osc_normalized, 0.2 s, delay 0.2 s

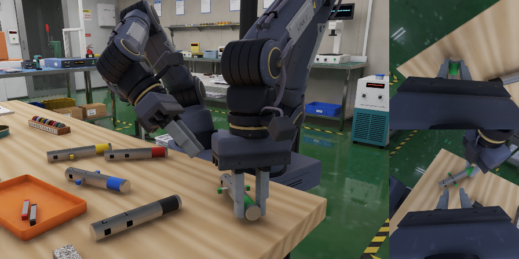R 386 286 934, -33 65 -69, 76 61 21, 26. L 379 424 873, 3 6 -100, 91 -41 0, 25. Camera 722 748 1132, -57 -78 -27, -81 59 -1

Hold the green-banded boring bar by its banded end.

[0.000, 0.000, -0.015, 0.000, 0.000, 0.000, 0.53, 0.077, -0.067, 0.040, 0.059, -0.024, -0.186, 1.00]
